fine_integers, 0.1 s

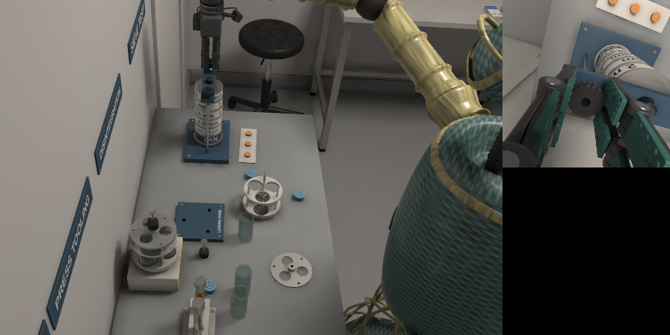R 820 -208 1057, 0 0 -100, -45 89 0, 28. Camera 187 951 1868, 28 -68 -68, -90 -44 7
82011,-20812,105667,-7346,30531,27,2840

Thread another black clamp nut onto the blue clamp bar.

82038,-20867,105328,-7350,30531,20,0
